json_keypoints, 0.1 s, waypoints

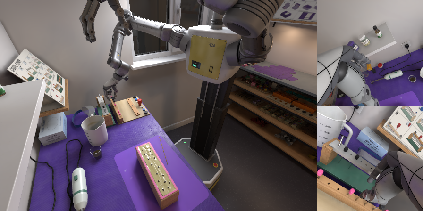R 550 -431 121, 4 -1 -100, 97 -25 4, 10, tips 16 32 135, 16 69 136, 7 47 78, -11 43 71. L 674 -8 607, 0 0 -100, -100 0 0, 104, tips 9 10 133, 25 -112 135, 6 -113 135, -11 -113 131. Base. Camera 893 461 687, -54 -61 -58, -74 67 -1
{"right": {"points": [545.5, -430.3, 241.1, 535.6, -427.5, 120.6, 564.2, -435.0, 121.8], "thumb": [15.5, 32.5, 134.7], "index": [16.3, 69.2, 135.8], "middle": [6.9, 47.3, 78.5], "ring": [-10.5, 43.1, 70.9]}, "left": {"points": [674.1, -8.1, 726.6, 612.0, -7.7, 606.7, 735.7, -7.7, 606.5], "thumb": [8.8, 9.9, 133.1], "index": [24.9, -112.5, 134.8], "middle": [6.5, -112.6, 135.3], "ring": [-11.3, -113.2, 131.3]}, "base": [0.0, 0.0, 0.000]}

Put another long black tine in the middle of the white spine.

{"right": {"points": [525.8, -440.0, 233.6, 514.8, -436.7, 113.2, 543.3, -444.2, 114.0], "thumb": [16.0, 32.7, 134.7], "index": [16.1, 69.0, 135.8], "middle": [6.8, 47.4, 79.3], "ring": [-10.5, 43.3, 70.7]}, "left": {"points": [674.7, -7.1, 726.3, 612.6, -6.8, 606.4, 736.3, -6.9, 606.2]}, "base": [0.2, 0.3, 0.000]}
